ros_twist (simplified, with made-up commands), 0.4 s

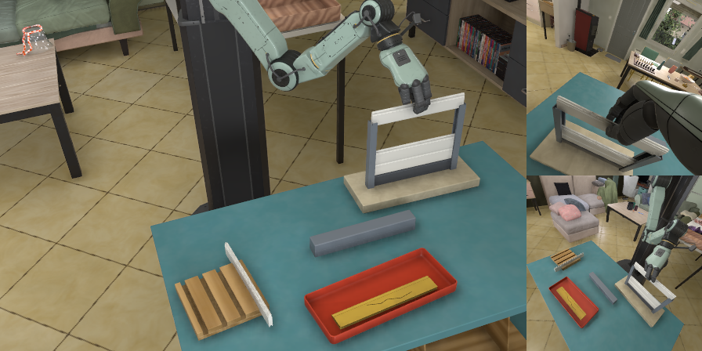R 451 541 1073, -1 23 -97, 98 21 4, 4, tips 19 44 149, 30 67 150, 7 67 150, -13 52 67. Camera 1800 155 1900, -80 -2 -61, 3 100 -7

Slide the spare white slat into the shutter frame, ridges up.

twist: {linear: {x: 0.001, y: 0.000, z: -0.114}, angular: {x: 0.01, y: -0.02, z: 0.00}}
gripper: {position: 0.000}
thumb: {thumb_x: 0.000, thumb_y: 0.000, thumb_z: 0.000}
index: {index_x: 0.000, index_y: 0.000, index_z: 0.000}
middle: {middle_x: 0.000, middle_y: 0.000, middle_z: 0.000}
ring: {ring_x: 0.000, ring_y: 0.000, ring_z: 0.000}
